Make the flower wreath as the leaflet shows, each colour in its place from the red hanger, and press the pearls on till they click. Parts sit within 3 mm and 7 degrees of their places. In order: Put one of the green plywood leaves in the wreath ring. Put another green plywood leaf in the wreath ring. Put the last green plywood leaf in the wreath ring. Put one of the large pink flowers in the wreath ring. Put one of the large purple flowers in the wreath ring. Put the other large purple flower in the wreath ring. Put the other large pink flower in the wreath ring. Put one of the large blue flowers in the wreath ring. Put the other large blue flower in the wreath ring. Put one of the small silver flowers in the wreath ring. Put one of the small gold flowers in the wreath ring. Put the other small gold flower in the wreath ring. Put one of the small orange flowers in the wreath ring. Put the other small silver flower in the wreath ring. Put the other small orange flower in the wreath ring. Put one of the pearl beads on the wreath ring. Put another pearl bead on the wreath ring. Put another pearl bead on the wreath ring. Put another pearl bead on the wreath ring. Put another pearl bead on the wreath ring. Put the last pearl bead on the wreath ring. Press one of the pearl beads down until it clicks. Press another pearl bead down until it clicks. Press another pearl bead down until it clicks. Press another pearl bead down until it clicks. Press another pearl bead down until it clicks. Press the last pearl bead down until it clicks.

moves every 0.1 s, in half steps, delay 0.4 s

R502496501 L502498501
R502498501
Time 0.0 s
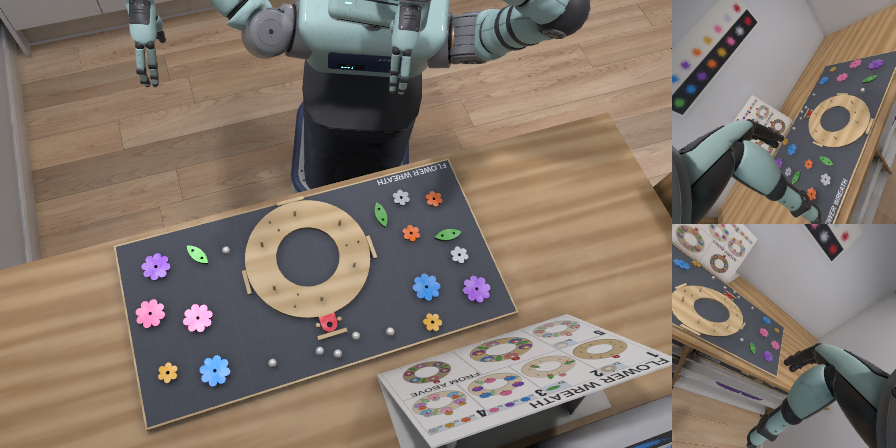C565 R435703425500600500495500400081t513490603i518589604m503590605e427699510 L542693417500600500505500600080t513510603i518411604m503410605e612677438

hold
Re492492500 L502500501e502496493
R502498501e488484503 Le506490492
Re487480506 Le506486492
Re487480504 Le506486492
Re485476506 Le508482491
Re486472508 Le508480491
R502500501e484468509 L502500501e508478491
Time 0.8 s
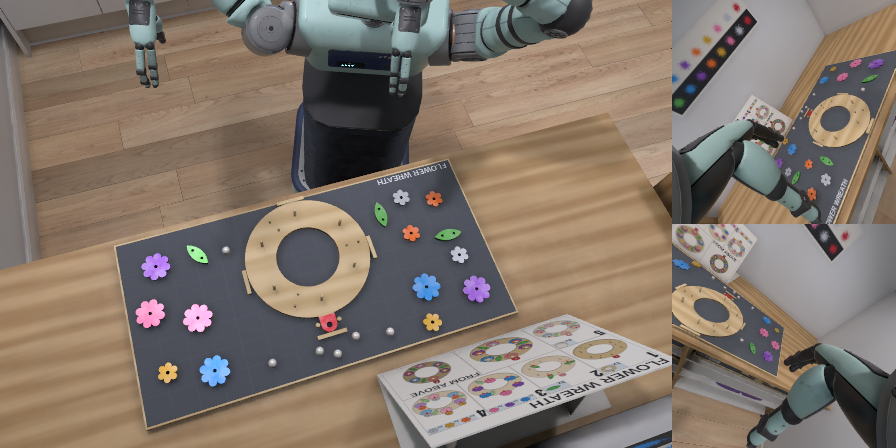C565 R435703425500600500495500400081t513490603i518589604m503590605e426697511 L542693417500600500505500600080t513510603i518411604m503410605e613675438

Re484466509 Le508478491
Re486462508 Le507476494
Re488462508 Le507476494
Re487462506 Le505476495
Re487462506 Le505476495
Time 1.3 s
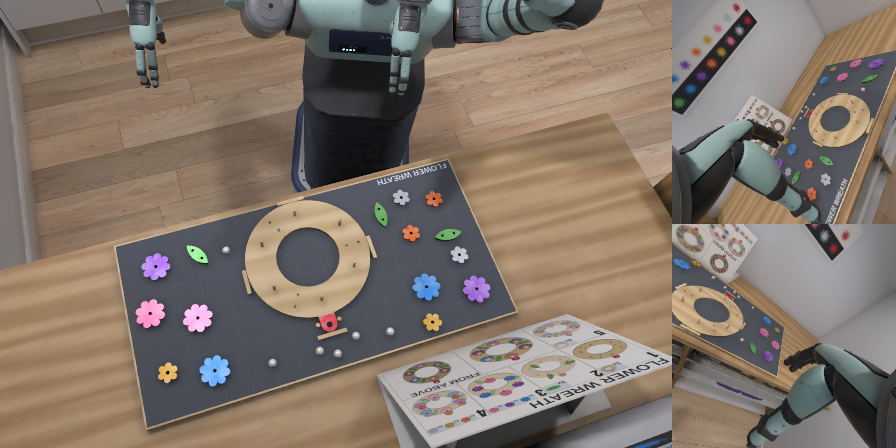C565 R435704425500600500495500400081t513490603i518589604m503590605e422690514 L542693417500600500505500600080t513510603i518411604m503410605e615669437

Re489460505 Le505476496
Re488460503 Le503478497
R503496503e488462503 Le503478497
Re490462501 Le503478497
Re490462501 L503496503e501480498
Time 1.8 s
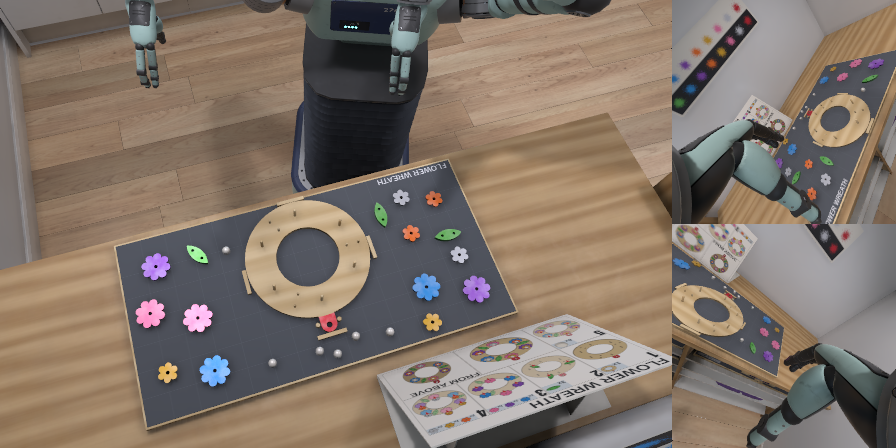C565 R435704425500600500495500400081t513490603i518589604m503590605e419680518 L542693417500600500505500600080t513510603i518411604m503410605e617662436

Re489462499 Le501480498
Re489462499 Le501480498
R501494504e491464498 Le501482498
Re493472498 L502496501e501488498
Re493480496 Le499490498
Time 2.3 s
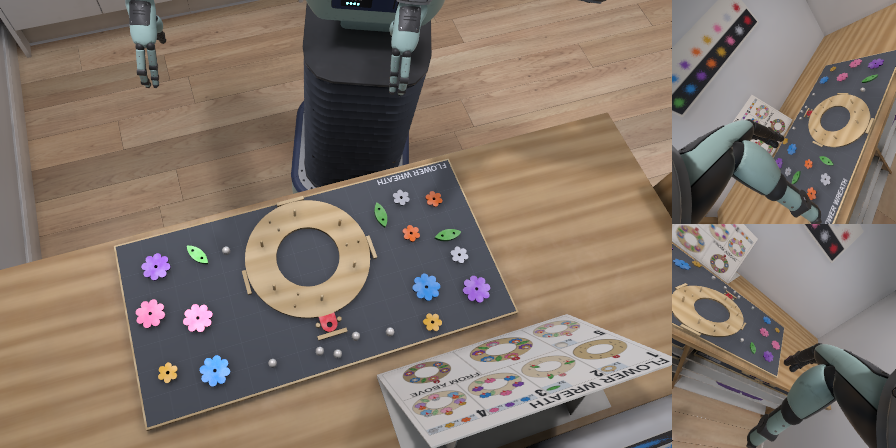C565 R435704425500600500495500400081t513490603i518589604m503590605e417669519 L542693417500600500505500600080t513510603i518411604m503410605e618655436

Re495484495 Le499492498
R502494501
Re497492497 Le500496500
L503494503
hold
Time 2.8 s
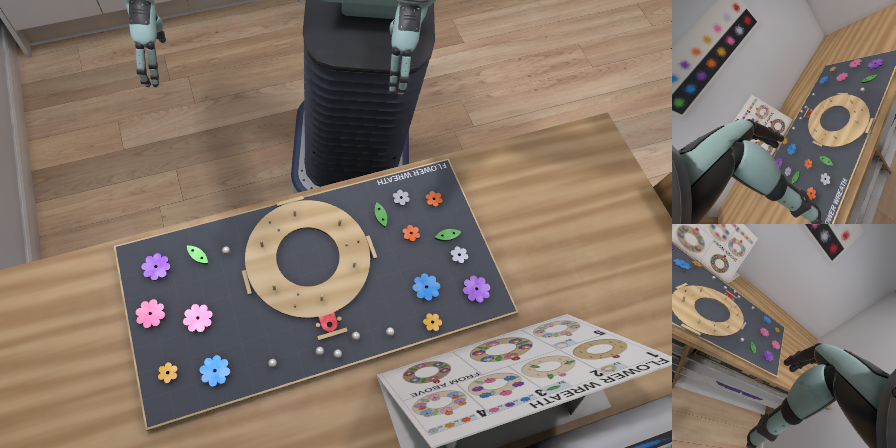C565 R435704425500600500495500400081t513490603i518589604m503590605e415660520 L542693417500600500505500600080t513510603i518411604m503410605e618650436

hold
hold
hold
B500499501
B503495504
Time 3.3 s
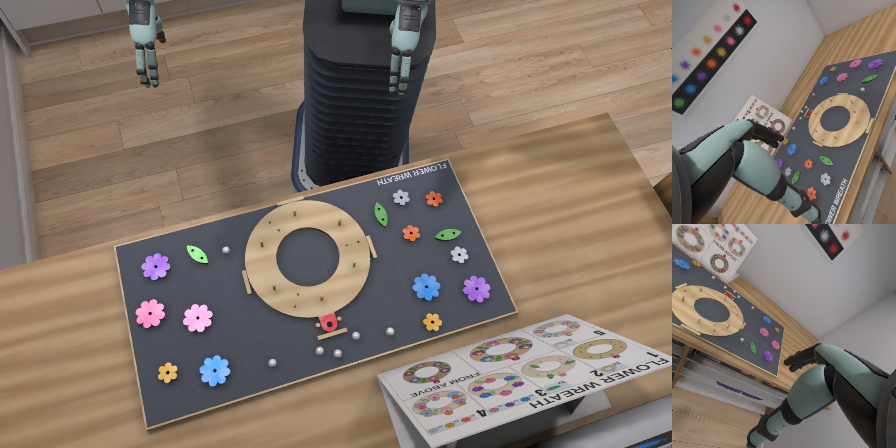C565 R435704425500600500495500400081t513490603i518589604m503590605e414658519 L542693417500600500505500600080t513510603i518411604m503410605e618649436

B508487509
B514477515
B519469521
B524462526
B528455530
B531450534
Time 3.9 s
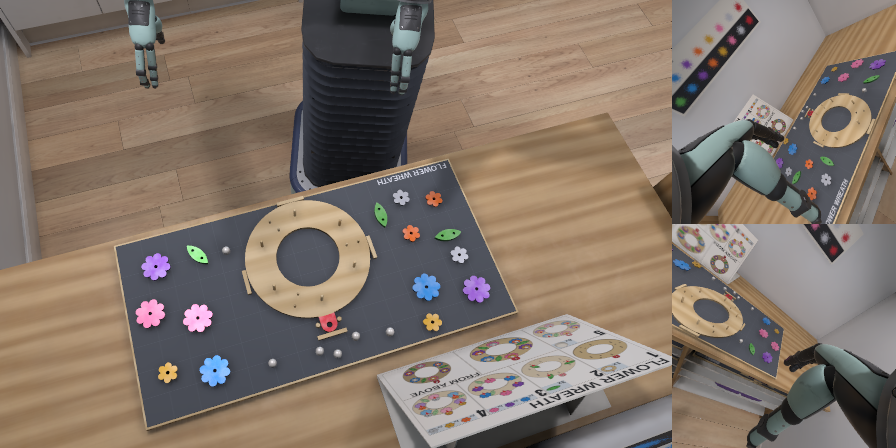C565 R435703423500600500496499400081t513490603i518589604m503590605e411658516 L542693416500600500504500600080t513510603i518411604m503410605e616649435

B534448537
B535445538
B535444538
B535445538
B534448536
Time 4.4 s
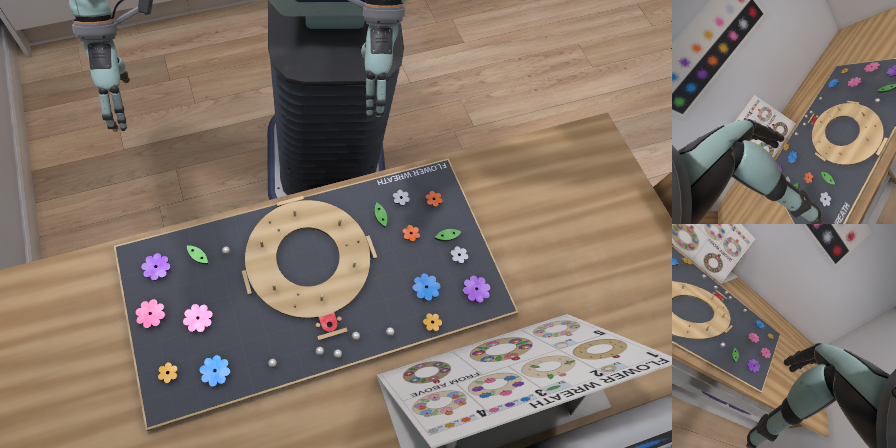C565 R423703402500600500505500400081t513490603i518589604m503590605e390658489 L530693405500600500495500600080t513510603i518411604m503410605e602649431

B531451534
B528456530
B524462526
B519470521
B513478515
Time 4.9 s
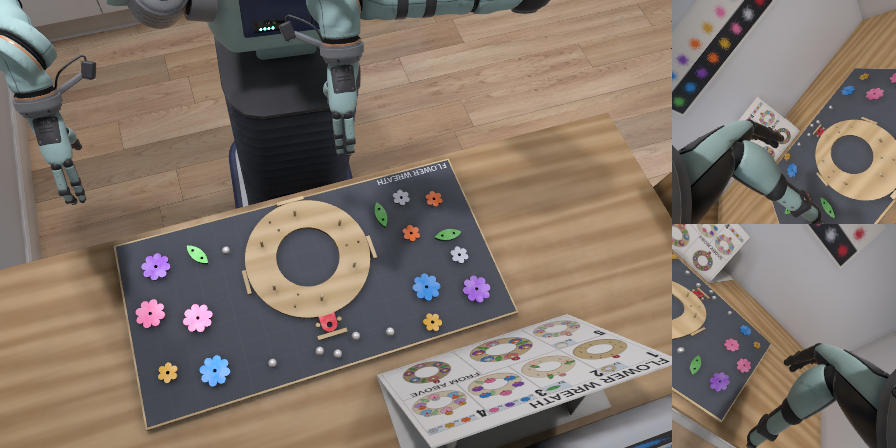C565 R411704367500600500520500402081t513490603i518589604m503590605e365658449 L516693385500600500480500598080t513510603i518411604m503410605e584649422

B507487509
hold
hold
hold
hold
